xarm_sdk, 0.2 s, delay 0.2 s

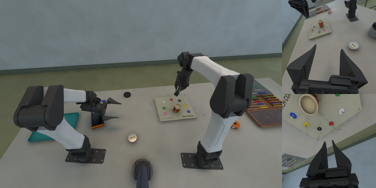R 440 -221 129, 32 -5 -95, 30 95 5, 20. L 265 146 129, 6 -94 -33, -90 9 -42, 75. Camera -81 3 645, 68 3 -73, 4 -100 0
right.set_servo_cartesian([439.5, -221.2, 128.5, 176.8, 18.4, 161.7])
right.set_gripper_position(227)
left.set_servo_cartesian([264.8, 146.3, 128.6, -127.9, -57.7, -142.8])
left.set_gripper_position(850)

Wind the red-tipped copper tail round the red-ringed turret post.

right.set_servo_cartesian([386.1, -218.1, 134.6, 173.5, 14.9, 168.0])
left.set_servo_cartesian([264.8, 146.2, 128.6, -127.9, -57.7, -142.9])
